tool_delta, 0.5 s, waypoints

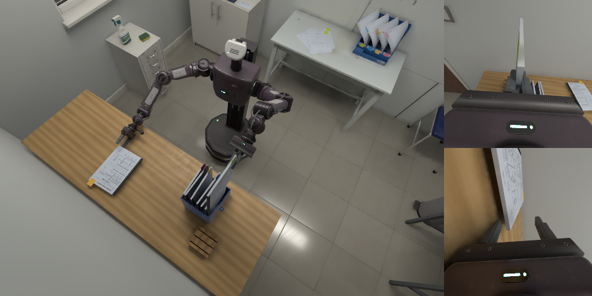R -662 1428 735, -48 17 -86, -9 -99 -15, 73. L 73 916 376, -52 37 -77, -83 -2 55, 9. Base. Camera 2256, 3 89 45, 100 -3 0

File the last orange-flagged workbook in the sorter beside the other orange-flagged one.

R500507544500500500500 L390494543500500500491 B501500500
